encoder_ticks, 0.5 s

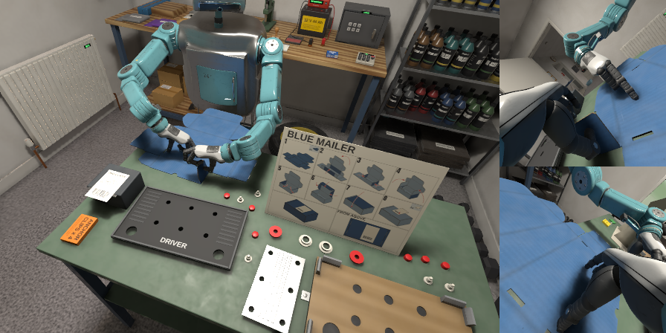R joints 86 12 -69 61 97 -74 -50, 574 6 832, -6 0 -100, -6 100 0, 73, tips 16 -13 123, 16 107 123, 6 44 74. L joints 70 13 -18 50 84 -81 -70, 665 102 869, 10 -46 -88, -18 86 -47, 30, tips 17 -16 107, 16 -78 107, 6 -44 74. Torso joints 191. Base. Camera 1263 420 1540, -69 -14 -70, -26 96 6
3027,2181,1261,2747,3147,1209,1483,73,16,-13,123,16,107,123,6,44,74,2850,2195,1844,2621,3004,1125,1253,30,17,-16,107,16,-78,107,6,-44,74,191,0,0,2048

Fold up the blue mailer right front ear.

3013,2178,1257,2735,3144,1216,1468,58,14,3,127,16,90,127,6,44,74,2931,2121,1719,2527,2884,1114,1281,31,16,-15,107,16,-78,107,6,-44,74,190,0,0,2048
